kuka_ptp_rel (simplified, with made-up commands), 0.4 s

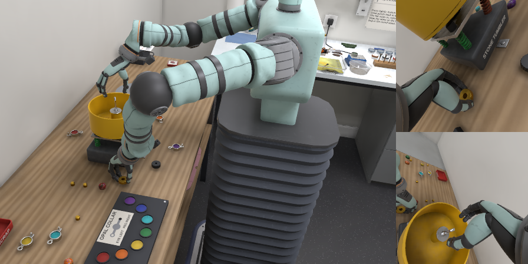R joints 65 13 -50 86 66 -94 63, 496 95 242, 0 0 -100, 82 58 0, 50, tips 13 8 105, 18 71 106, 3 70 105. L joints 76 55 -123 100 22 -31 109, 428 238 15, -12 4 -99, -93 35 12, 22, tips 13 -20 104, 18 -55 105, 3 -55 105. Torso joints 342. Base. Camera 99 1081 822, 10 -82 -57, -98 -17 7

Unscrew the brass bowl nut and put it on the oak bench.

R: PTP_REL {A1 -0.29, A2 0.34, A3 0.09, A4 0.37, A5 0.03, A6 -0.01, A7 -0.12}
R: GRIP(50.4)
L: PTP_REL {A1 0.17, A2 -0.35, A3 0.01, A4 -0.05, A5 0.42, A6 -0.21, A7 0.00}
L: GRIP(6.8)
